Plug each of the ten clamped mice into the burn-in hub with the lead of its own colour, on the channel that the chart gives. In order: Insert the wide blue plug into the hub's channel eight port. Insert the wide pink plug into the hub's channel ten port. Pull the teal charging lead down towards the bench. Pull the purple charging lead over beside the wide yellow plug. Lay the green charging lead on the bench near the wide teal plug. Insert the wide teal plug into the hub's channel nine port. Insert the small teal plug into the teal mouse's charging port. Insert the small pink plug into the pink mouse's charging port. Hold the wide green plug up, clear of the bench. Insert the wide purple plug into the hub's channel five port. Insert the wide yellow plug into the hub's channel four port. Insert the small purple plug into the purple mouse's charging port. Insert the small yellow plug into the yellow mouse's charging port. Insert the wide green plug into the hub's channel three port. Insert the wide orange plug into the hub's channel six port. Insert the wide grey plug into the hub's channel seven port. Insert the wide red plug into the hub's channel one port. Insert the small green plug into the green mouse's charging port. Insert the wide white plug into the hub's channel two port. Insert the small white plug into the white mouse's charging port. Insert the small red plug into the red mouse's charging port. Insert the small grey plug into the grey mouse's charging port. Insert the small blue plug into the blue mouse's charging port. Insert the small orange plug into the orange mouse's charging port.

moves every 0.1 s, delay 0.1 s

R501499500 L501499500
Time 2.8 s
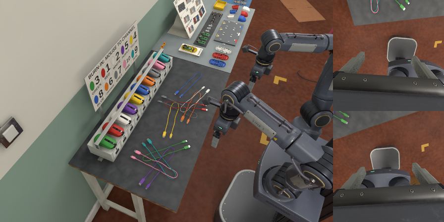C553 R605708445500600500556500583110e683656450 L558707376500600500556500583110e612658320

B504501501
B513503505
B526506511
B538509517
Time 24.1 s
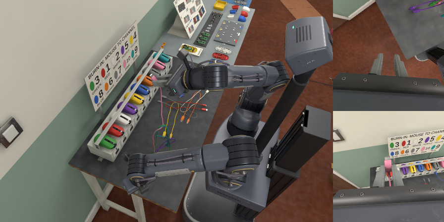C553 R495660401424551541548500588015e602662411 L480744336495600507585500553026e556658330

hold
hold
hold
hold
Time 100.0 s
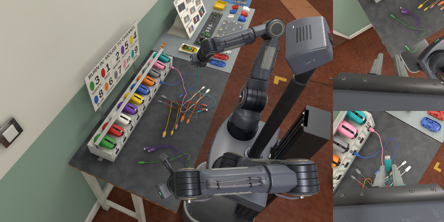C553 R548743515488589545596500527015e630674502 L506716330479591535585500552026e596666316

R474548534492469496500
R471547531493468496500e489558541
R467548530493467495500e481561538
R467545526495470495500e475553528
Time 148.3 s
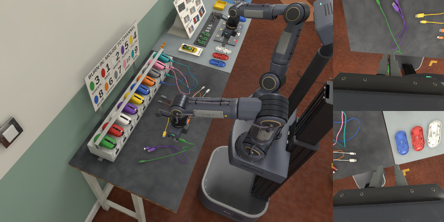C553 R596743564493600505554500584026e655659511 L517741391499600500540501592003e588658368

R499499498500500500500 B514538500
B517549500
B520556499
R500499498 B521558499
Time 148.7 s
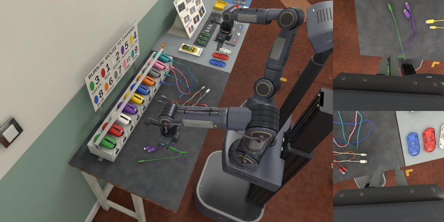C553 R584743551493600505554500584026e645659501 L505741378499600500540501592003e578658357

B521557500
B519553500
B515543500
B511530500
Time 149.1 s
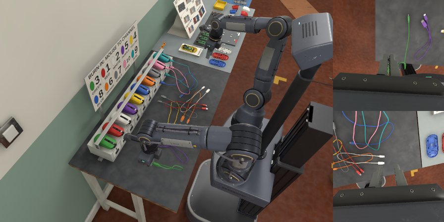C553 R567743533493600505554500584026e628659483 L488741361500600500540500592003e561658339

B506515500
hold
hold
hold
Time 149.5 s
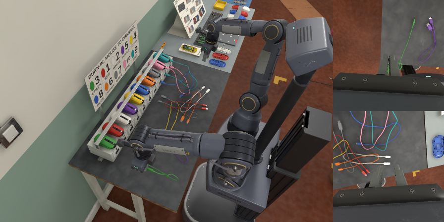C553 R563743529493600505555500584026e622659477 L484741357499600500540501592003e555658333

hold
hold
hold
hold
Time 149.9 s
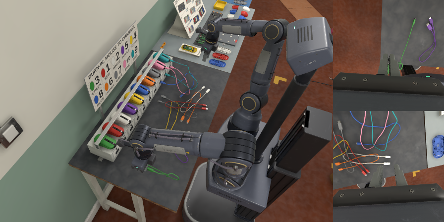C553 R563743529493600505554500584026e622659477 L484741357499600500540501592003e555658333

hold
hold
hold
hold
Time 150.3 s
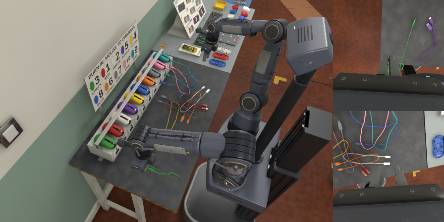C553 R563743529493600505554500584026e622659477 L484741357499600500540501592003e555658333

hold
hold
R494503489500498500500
R487507477500495501500
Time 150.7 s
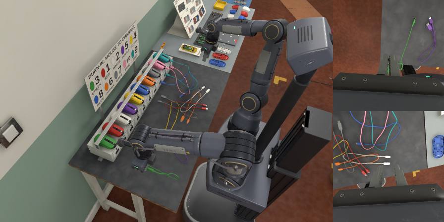C553 R563743529493600505554500584026e622659477 L484741357499600500540501592003e555658333

R478511464501491501500
R473513455501489502500
R468516447501488502500
R467517446501488502500
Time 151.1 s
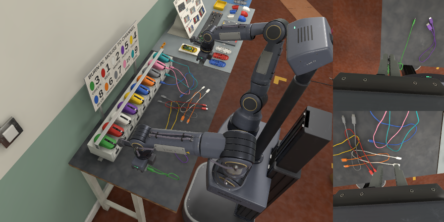C553 R554748513491599505543500590026e622658476 L484741357499600500540501592003e555658333

R466517444501487502500
R467517445500487502500
R467517445500487502500
R466517445500487502500
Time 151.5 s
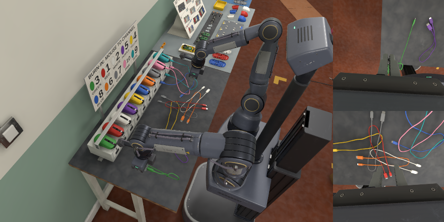C553 R540756491488599504527500596026e616659478 L484741357499600500540501592003e555658333

R467517445500487503500
R467517446500487503500
R467517444500487502500
R466517445500487502500
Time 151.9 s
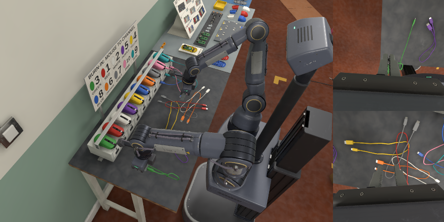C553 R526763469485599502509499600026e602661480 L484741357499600500540501592003e555658333

R466517445499487503500
R467517446499487503500
R467517446500487502500
R467517445500487502500
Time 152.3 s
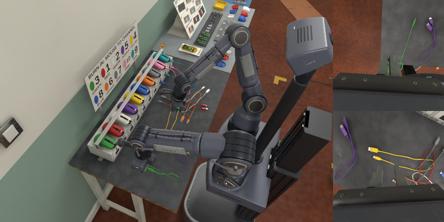C553 R513770446482598498490500600026e582665476 L484741356499600500540501592003e555658333

R467517445499487503500
R467517447499488503500
R468518449499488502500e460525477
R472517455499489502500e465526479
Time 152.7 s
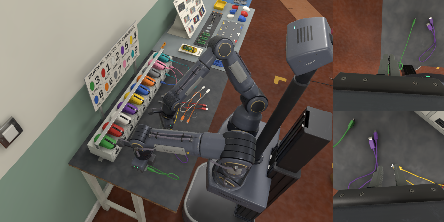C553 R499778423480598495473500596026e564673466 L484741356499600500540501592003e555658333

R480517467499492502500
R489515482500496502500
R495510493
hold
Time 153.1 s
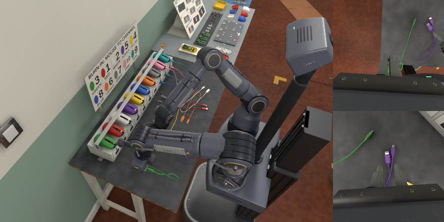C553 R491785411479597492463500593026e552682458 L484741356499600500540500592003e555658333

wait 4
R501499501
hold
hold
R493499496499499500474
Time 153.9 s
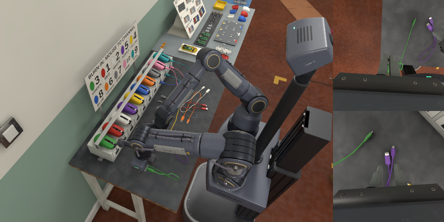C553 R491785411479597492463500593026e552682457 L484741356499600500540500592003e555658333

R484500491499498500500
R479505489499497500500
R480511489500497501500
R485520492500498501500
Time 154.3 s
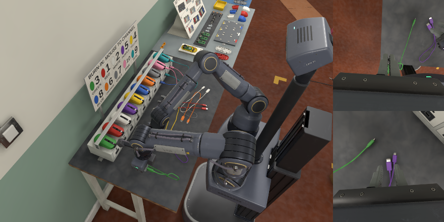C553 R486786408479597491461501592024e548686456 L484741356499600500540500592003e555658333

R491526495
R494526499
R495520501499500501521
R498511502
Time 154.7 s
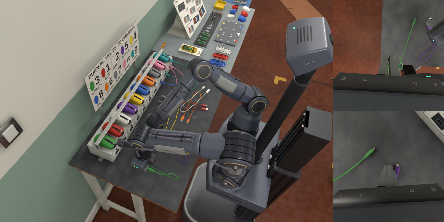C553 R481796406479597490459500591000e543694452 L484741356499600500540500592003e555658333

hold
hold
hold
hold
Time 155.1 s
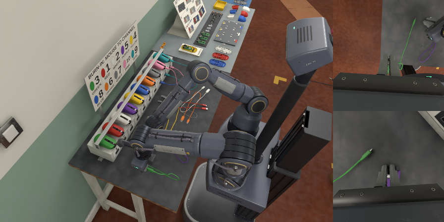C553 R480799406479597490459501591013e542696452 L484741356499600500540500592003e555658333

hold
hold
R502499501
R508499503
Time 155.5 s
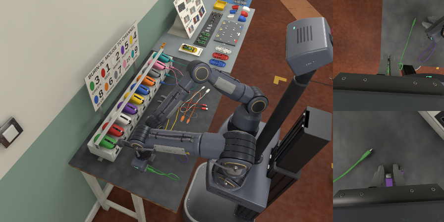C553 R480799406479597490459501591021e542696452 L484741356499600500540500592003e555658333

R514499506
R517499507
R518500508
R516500507
